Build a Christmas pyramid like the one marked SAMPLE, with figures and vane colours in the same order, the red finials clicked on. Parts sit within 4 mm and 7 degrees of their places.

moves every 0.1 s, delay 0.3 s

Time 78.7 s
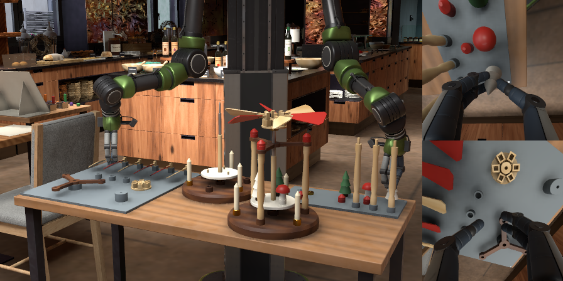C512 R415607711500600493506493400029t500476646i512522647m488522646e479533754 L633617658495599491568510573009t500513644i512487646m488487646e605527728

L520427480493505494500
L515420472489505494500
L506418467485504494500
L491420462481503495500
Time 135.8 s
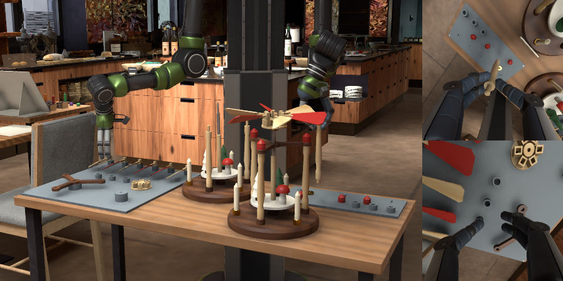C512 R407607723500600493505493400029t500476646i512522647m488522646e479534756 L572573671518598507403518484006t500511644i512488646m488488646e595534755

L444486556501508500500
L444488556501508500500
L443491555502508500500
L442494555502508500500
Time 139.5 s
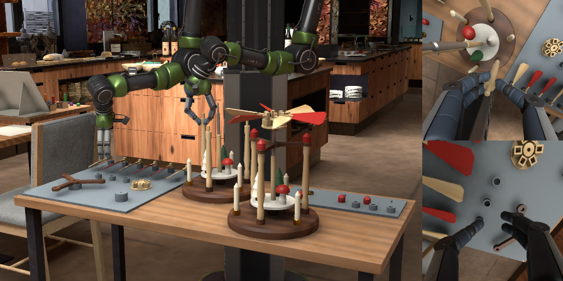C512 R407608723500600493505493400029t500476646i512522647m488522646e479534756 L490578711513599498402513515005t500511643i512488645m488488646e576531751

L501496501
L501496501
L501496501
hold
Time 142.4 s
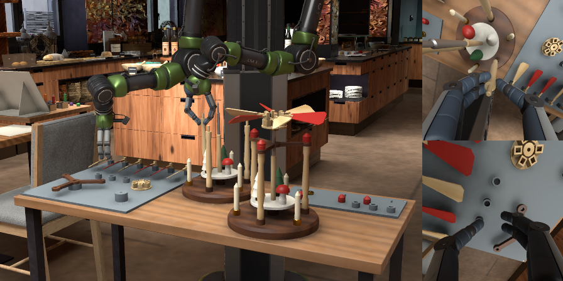C512 R407608723500600493505493400029t500476646i512522647m488522646e479534756 L490578711513599498402513515006t500512644i512489645m488489645e576531751

L502497501
L501496501
L501496501
hold
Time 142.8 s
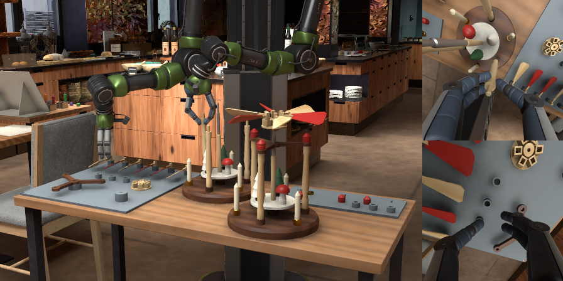C512 R407607723500600493505493400029t500476646i512522647m488522646e479534756 L491578712513599498402513515006t500512644i512489645m488489645e576531751

L501497501t500483492i500514494
hold
hold
hold
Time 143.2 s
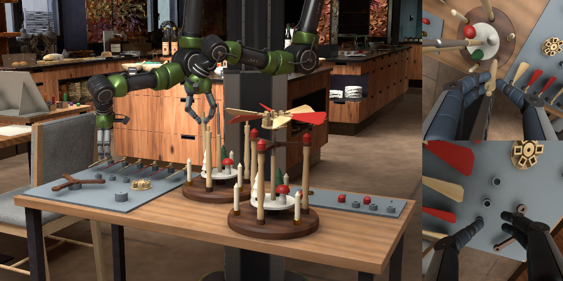C512 R407607723500600493505493400029t500476646i512522647m488522646e479534756 L491577711513599498402513515006t500512644i512489645m488489645e576531751

hold
L499500501500500501500
L497500501500500502500
L497499501
hold
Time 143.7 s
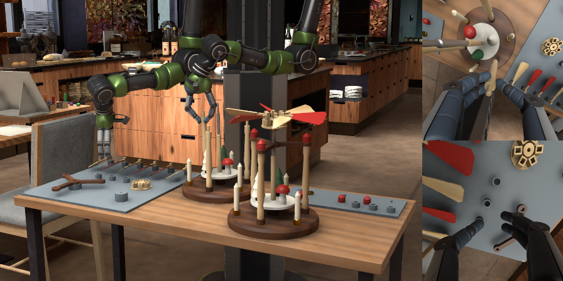C512 R407607723500600493505493400029t500476646i512522647m488522646e479534756 L491576711513599498402513515006t500512644i512489645m488489645e576531751

hold
hold
hold
hold
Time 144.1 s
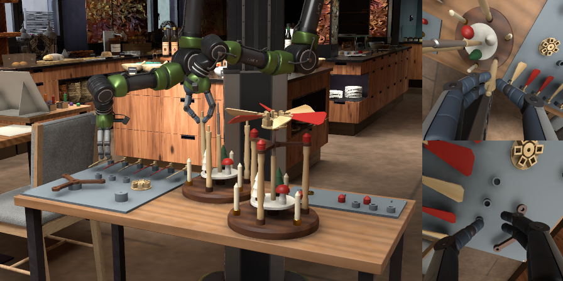C512 R407607723500600493505493400029t500476646i512522647m488522646e479534756 L489576711511599499402511515006t500512644i512489645m488489645e576531751

hold
L501500501
L501501502
L501502502
hold
L501501501
hold
L501502501
L501503501
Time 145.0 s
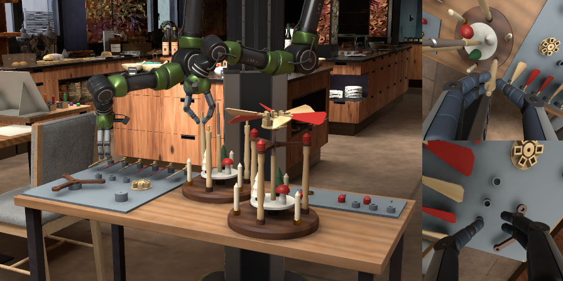C512 R407607723500600493505493400029t500476646i512522647m488522646e479534756 L489577712511599499402511515006t500512644i512489645m488489645e576531751

L502505501
L502506501
L501507501500500501500
L501507501
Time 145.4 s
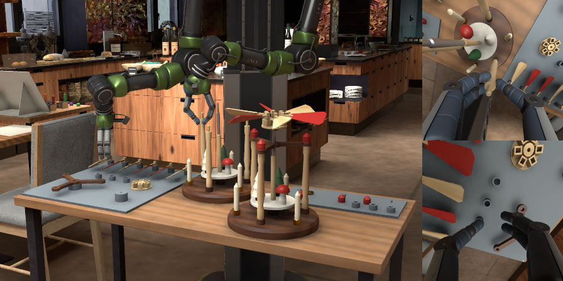C512 R407607723500600493505493400029t500476646i512522647m488522646e479534756 L489578712511599499402511515006t500512644i512489645m488489645e576531751

L501507501
L501507501
L501506501
L501504501
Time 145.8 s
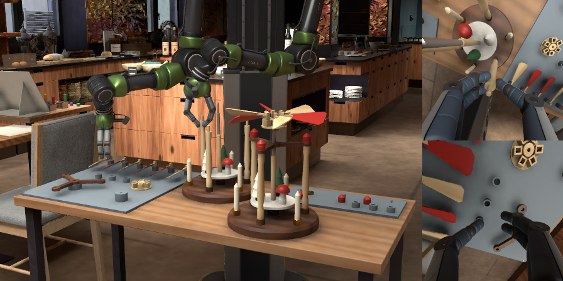C512 R407607723500600493505493400029t500476646i512522647m488522646e479534756 L489580712510599499402510515006t500512644i512489645m488489645e576531751

hold
L501499501
hold
hold
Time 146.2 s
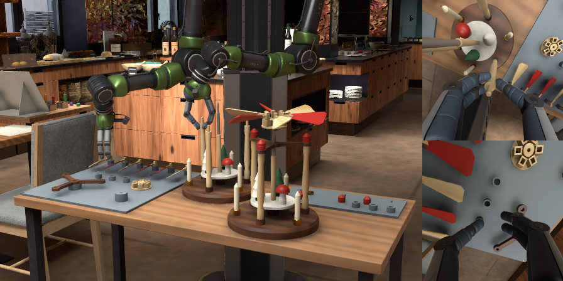C512 R407607723500600493505493400029t500476646i512522647m488522646e479533756 L489581712510599499402510515005t500512644i512489645m488489645e576531752

hold
hold
hold
R498501497 L501500501t500488495i500510496m500511495
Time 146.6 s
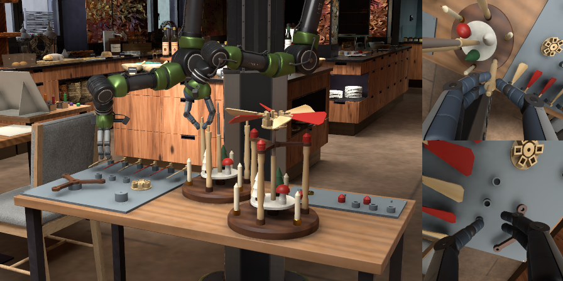C512 R407608723500600493505493400029t500476646i512522647m488522646e479534756 L489581711510599499402510515005t500512644i512489645m488489645e576531752

R494503491 L501501501t500497499i500503499m500503499
R488507481 Lt500501500i500499500m500499500
R482509473 L501502501t500502500i500498500m500498500
R477511463 L502503501t500503500i500497500m500497500
R476511457 L502501501t500504500i500496500m500495500
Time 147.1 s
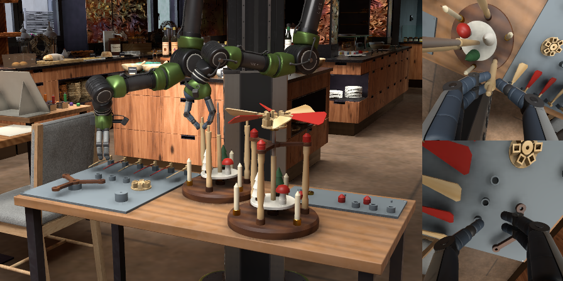C512 R406608721500600493505493400029t500476646i512522647m488522646e478533755 L489581712510599499402510515007t500512644i512488646m488488646e576531752

R479512460 L502494501t500507500i500493500m500493500
R484513468499500500500 L501483501t500507501i500494501m500494501
R491514481 L501469501t500505501
R496513490 L504458501500500499500t500504501i500496501m500497501
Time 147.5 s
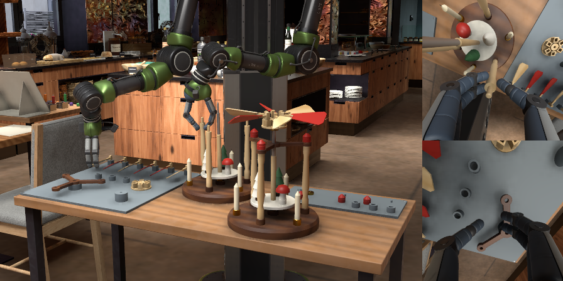C512 R398612709500600493505493400029t500476646i512522647m488522646e467531747 L490582712510599499402510515015t500516644i512484646m488484646e577531752

L522456501502500498500
R501504499 L544462501503500496500m500498500
L564476497504500495500
L574489491504500494500
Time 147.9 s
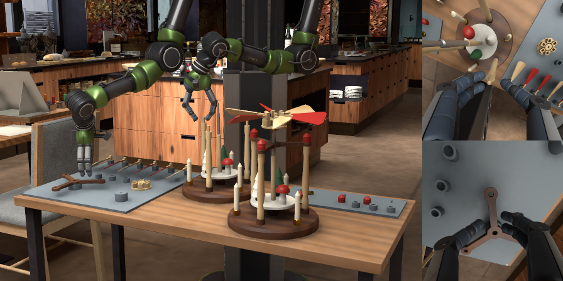C512 R395617702501600493505493400029t500476646i512522647m488522646e458527739 L490572711510599499402510515027t500523645i512479647m488479647e576531751

L577502485504500495500
L577511480504500496500
L575517477503499497500
L574522476503499498500
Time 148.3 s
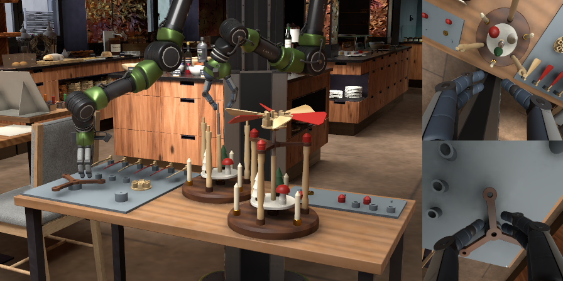C512 R395618702500600493505493400029t500476646i512522647m488522646e458526738 L510564709515599503402514515029t500524646i512477647m488477647e584533754

L572526474502498499500
L571529473501497500500
L569531472499496500500
L569534472498496500500
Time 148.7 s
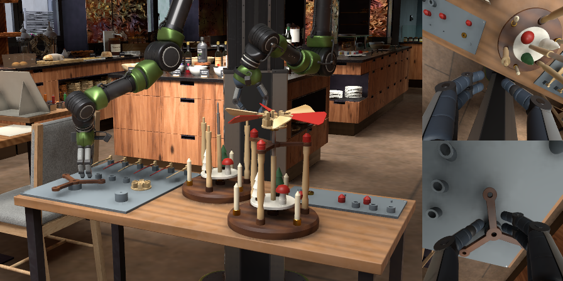C512 R395618702500600493505493400029t500476646i512522647m488522646e457526738 L537571700517598507402516515029t500524646i512477647m488477647e595534761

L568536472498496500500
L567538473498495499500
L567539475497495500500
L566541477496495500500
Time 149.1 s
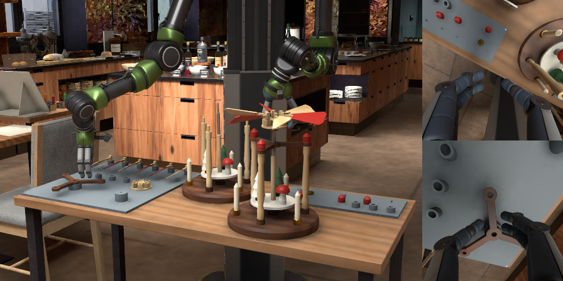C512 R395618702500600493505493400029t500476646i512522647m488522646e457526738 L557580692516598508402515510029t500524646i512477647m488477647e598534765

L566543479496495501500
L564543480496495501500
L558541482496495501500
L550536485496496501500
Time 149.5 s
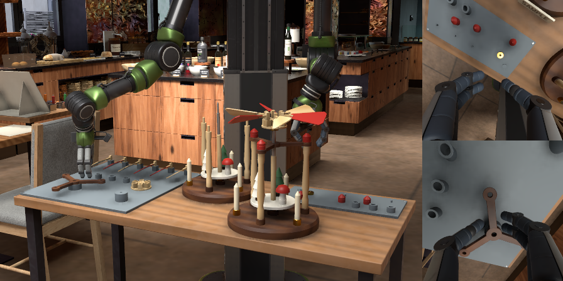C512 R395618702500600493505493400029t500476646i512522647m488522646e457526738 L578593683515599506401515504029t500524646i512477647m488477647e597534765

L538528489496497501500
L527520492
L516512496498499500500
hold
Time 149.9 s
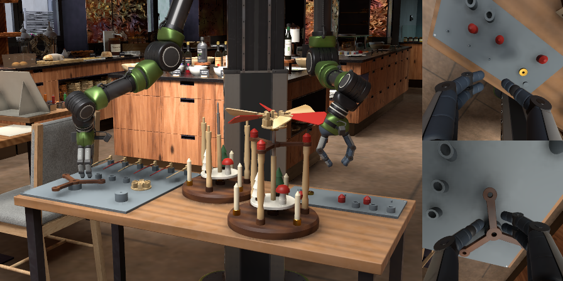C512 R395618702500600493505493400029t500476646i512522647m488522646e457526738 L598607676512599503401512498029t500524646i512477647m488477647e597534760

L503502500499499500500
hold
hold
hold
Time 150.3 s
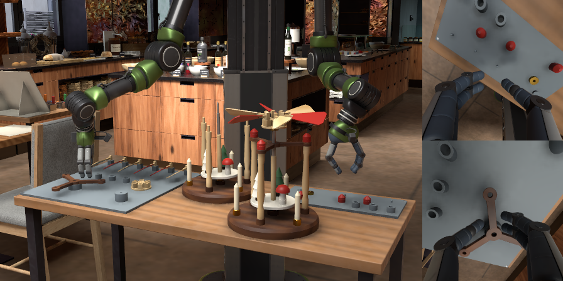C512 R395618702500600493505493400029t500476646i512522647m488522646e457526738 L602610675512599501401512497029t500524646i512477647m488477647e598534758

R500503501
R500508501t500501500i500499500
R500512500500501500500t500505499i500496499m500497500
R500514500t500502500i500498500m500498500
R500513500t500506498i500495499m500495499
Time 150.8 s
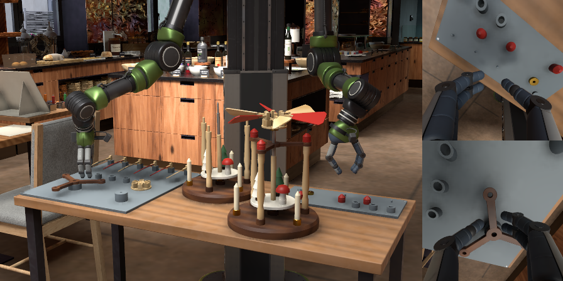C512 R395619702500600493505493400029t500476646i512522647m488522646e457526737 L602610675512599501401512496029t500524646i512477647m488477647e598534758

R500511501t500499500i500500501m500499500
Rt500499500i500501500
Rt500498501
Ri500501500
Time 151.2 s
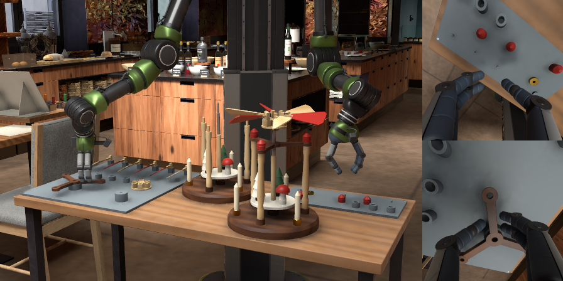C512 R395623701500600493504493400023t500479645i512520646m488520646e454525736 L602610675512599501401512496029t500524646i512477647m488477647e598534758

Rt500503500i500495500m500496500
Rt500505500i500495500
Ri500495500m500496500
Rt500504500i500495500m500496500
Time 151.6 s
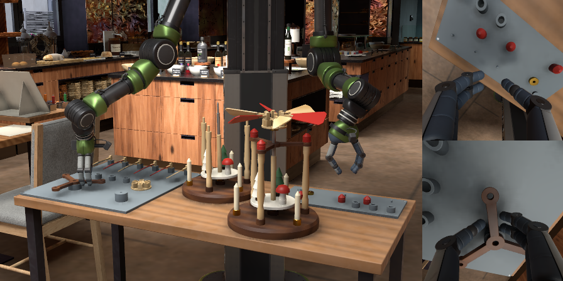C512 R395625702500600493504493400024t500479645i512520647m488519646e453524735 L602610675512599501401512496029t500524646i512477647m488477647e598534758

Rt500505500i500495500m500496500
Rt500500501i500495500m500495500
Rt500505498i500496498m500496499
Rt500515493i500489495m500489496
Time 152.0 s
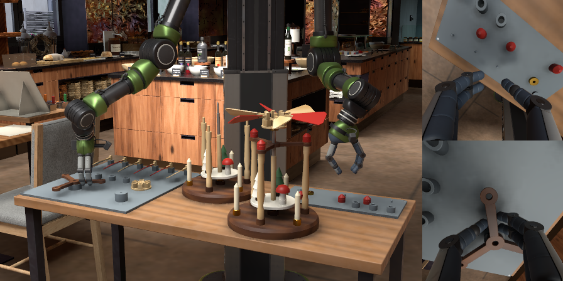C512 R395625702500600493504493400014t500484646i512514647m488515647e453524735 L602610675512599501401512496029t500524646i512477647m488477647e598534758

Rt500524487i500483492m500483492
Rt500525486i500481491m500481491
Ri500480490m500480490
Rt500523488
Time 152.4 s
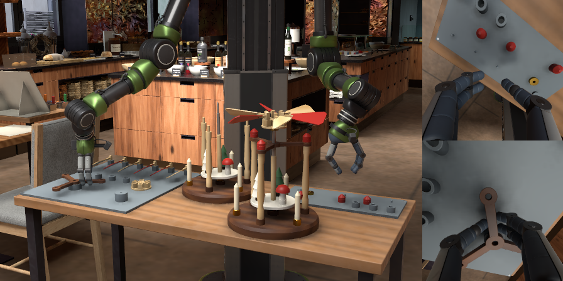C512 R395625702500600493504493400010t500486645i512513647m488513647e453524735 L602610675512599501401512496029t500524646i512477647m488477647e598534758

hold
hold
R501494500
R502487499
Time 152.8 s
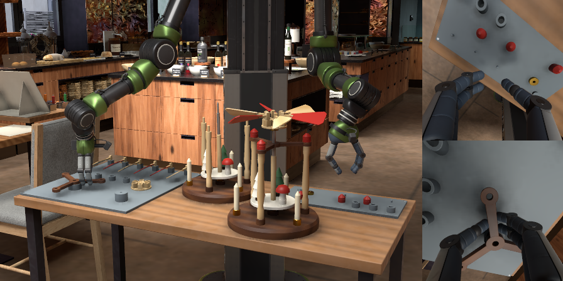C512 R395625702500600493504493400010t500487644i512513646m488513646e453524735 L602610675512599501401512496029t500524646i512477647m488477647e598534758

R507477496499505502500
R515470491498511503500
R528469483496521506500
R539471477494528508500
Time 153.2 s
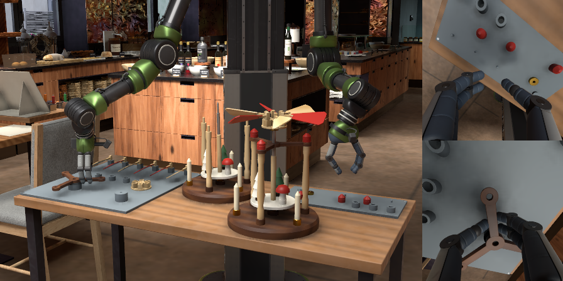C512 R395622701500600493503493400010t500487644i512513646m488513646e454524735 L602610675512599501401512496029t500524646i512477647m488477647e598534758

R546477473493531509500
R549483472492531509500
R550487473491530509500
R550489475490529508500
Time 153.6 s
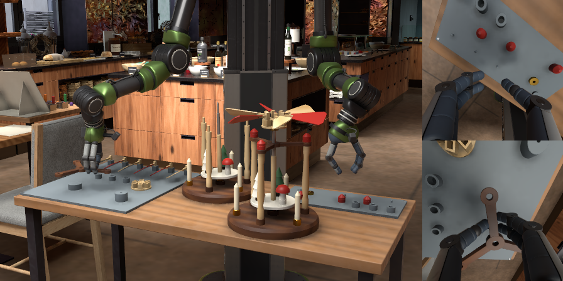C512 R403613695490599489481487403010t500487644i512513646m488513646e463529740 L602610675512599501401512496029t500524646i512477647m488477647e598534758

R551488477489529507500
R551484478489528506500
R552479479490528504500
R553474480490528503500
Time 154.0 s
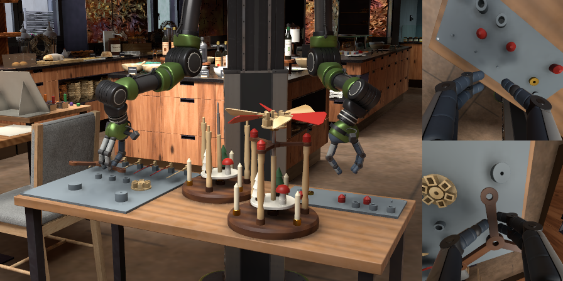C512 R419608686475596485451475416010t500487644i512513646m488513646e474532746 L602610675512599501401512496029t500524646i512477647m488477647e598534758

R554470480490527501500
R556465481490527499500
R556461483490527497500
R555458485490528495500
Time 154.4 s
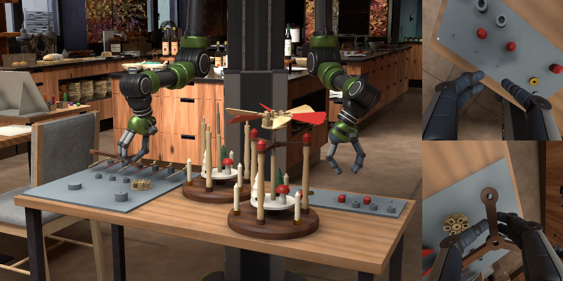C512 R438600677464592485428462443010t500487644i512513646m488513646e483534753 L602610675512599501401512496029t500524646i512477647m488477647e598534758

R553456488491529494500
R550453489491530492500
R548451491491531490500
R546449493491532488500t500522489i500479490m500479490
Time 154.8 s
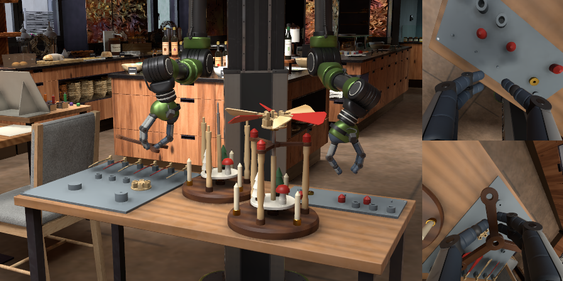C512 R456586672462591486413460473010t500487644i512513646m488513646e485534758 L602610675512599501401512496029t500524646i512477647m488477647e598534758

R547449498493531486500
R550449504495530484500
R555452515498526483500
R558457525502521483500
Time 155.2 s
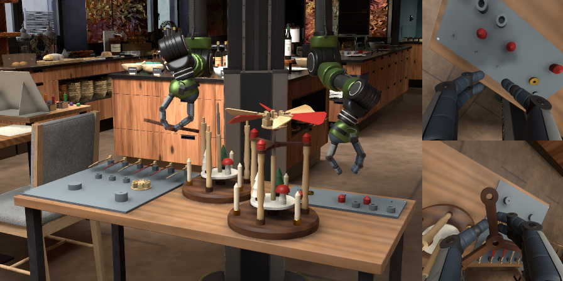C512 R472570669469594490405469509010t500486644i512513646m488513646e486534759 L602610675512599501401512496029t500524646i512477647m488477647e598534758

R555467533505516484500
R547479536506511487500
R534493530506507490500
R522504522
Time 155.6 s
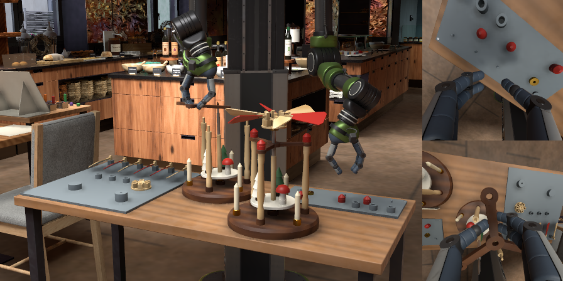C512 R491556675485599496407487535010t500486644i512513646m488513646e486534762 L602610675512599501401512496029t500524646i512477647m488477647e598534758

R512506512503502496500
hold
hold
hold
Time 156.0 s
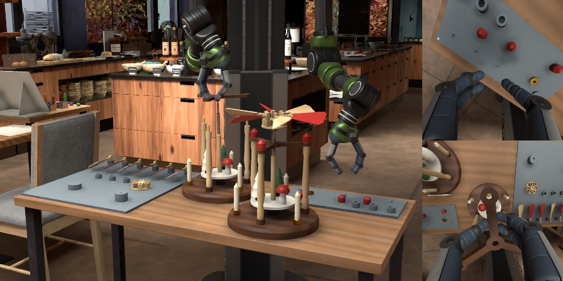C512 R500554683493600502409493540010t500486644i512513646m488513646e486534767 L602610675512599501401512496029t500524646i512477647m488477647e598534758

hold
hold
hold
R499500502
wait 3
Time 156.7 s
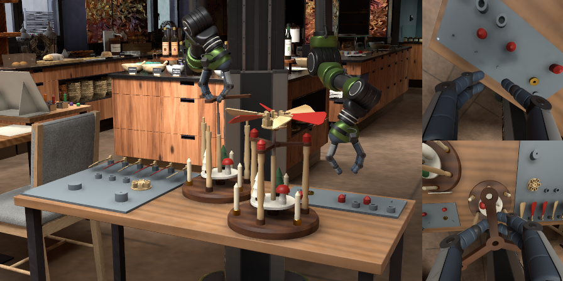C512 R501555684494600503409493540010t500486644i512513646m488513646e486534768 L602610675512599501401512496029t500524646i512477647m488477647e598534758

R499500501
R498500502501500502500
R496500504502500503500
R495500505503501504500
R496501505t500521490m500478489
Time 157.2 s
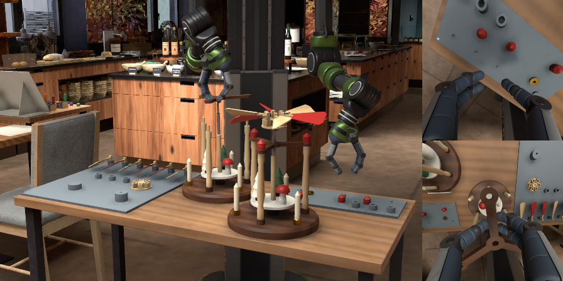C512 R500555684494600503409493540010t500486644i512513646m488513646e486534768 L602610675512599501401512496029t500524646i512477647m488477647e598534758

R497503503501500502500
R499505502
R500506501
R500506501
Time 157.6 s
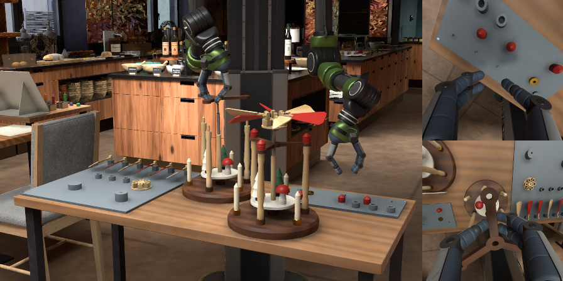C512 R499556685490599506409489541010t500486644i512513646m488513646e486534768 L602610675512599501401512496029t500524646i512477647m488477647e598534758

R500506501
R500507501
R500507501
R500507501
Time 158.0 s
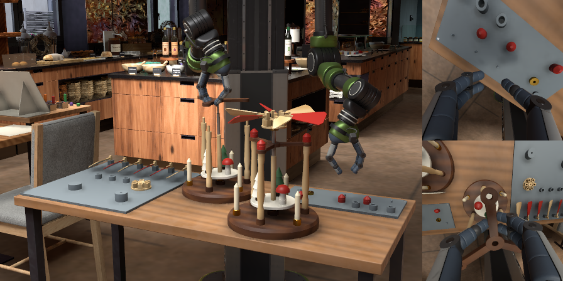C512 R499558685490599506409488540010t500486644i512513646m488513646e486534769 L602610675512599501401512496029t500524646i512477647m488477647e598534758

R500507501
R500507501
R500507501
R500507501
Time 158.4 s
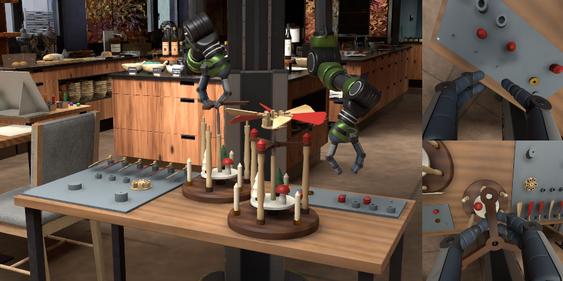C512 R499560685490599506409488540010t500486644i512513646m488513646e486534770 L602610675512599501401512496029t500524646i512477647m488477647e598534758

R500507501
R500507501
R500507501
R500507501
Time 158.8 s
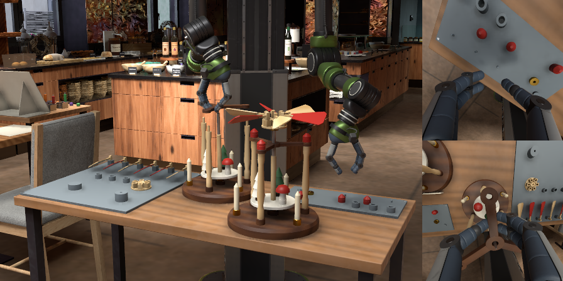C512 R499563685490599506409488540010t500486644i512513646m488513646e486533771 L602610675512599501401512496029t500524646i512477647m488477647e598534758

R500506501
R500506501
R500507501
R500507501
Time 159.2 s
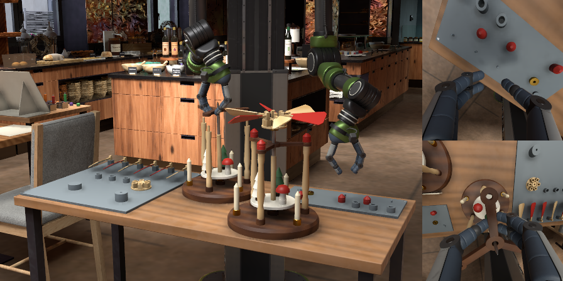C512 R499565685490599506409488540010t500486644i512513646m488513646e486533771 L602610675512599501401512496029t500524646i512477647m488477647e598534758

R500507501
R501506501
R501505500
R502504499
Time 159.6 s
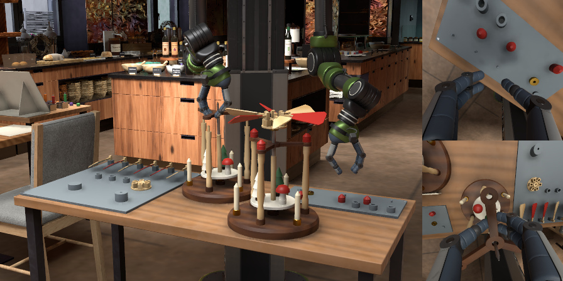C512 R499568685490599506409488540010t500486644i512513646m488513646e486533772 L602610675512599501401512496029t500524646i512477647m488477647e598534758

R502504499
R502503499
R501503499
R501502498
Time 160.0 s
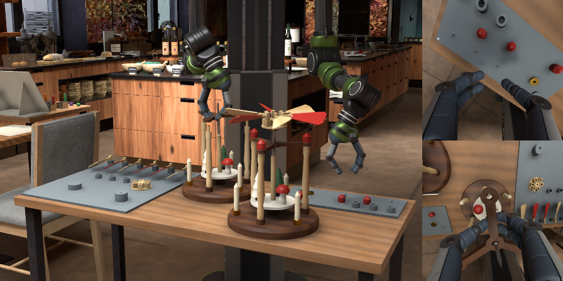C512 R500570685490599506409488540010t500486644i512513646m488513646e486533772 L602610675512599501401512496029t500524646i512477647m488477647e598534758

R501502499
hold
hold
hold
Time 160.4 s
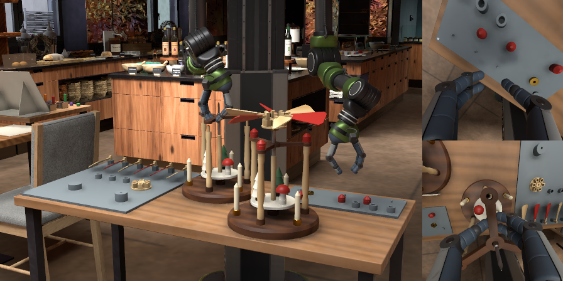C512 R500571684490599506409488540010t500486644i512513646m488513646e486533772 L602610675512599501401512496029t500524646i512477647m488477647e598534758

R500500501
R501501501500501500500
R501503502500501499500
R501505502
R500506502
R500506501
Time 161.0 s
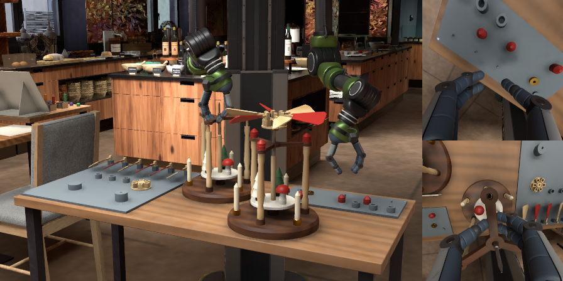C512 R500572684490599506409488541010t500486644i512513646m488513646e486533772 L602610675512599501401512496029t500524646i512477647m488477647e598534758

R500507501
R500507501
R500507501
R500507501
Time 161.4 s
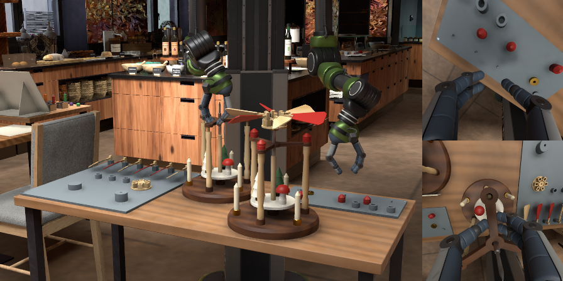C512 R501574684491599506409489541010t500486644i512513646m488513646e486533772 L602610675512599501401512496029t500524646i512477647m488477647e598534758

R500507501
R500507501
R500506501
hold
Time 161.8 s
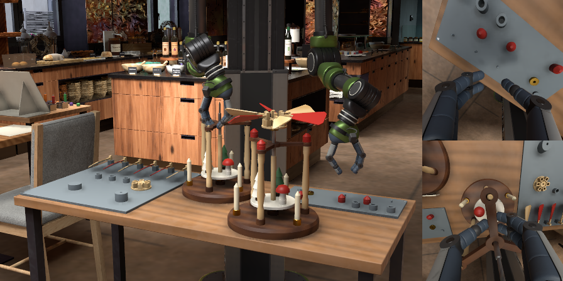C512 R501576684491599506409489541010t500486644i512513646m488513646e486533773 L602610675512599501401512496029t500524646i512477647m488477647e598534758

R500499501
hold
hold
hold
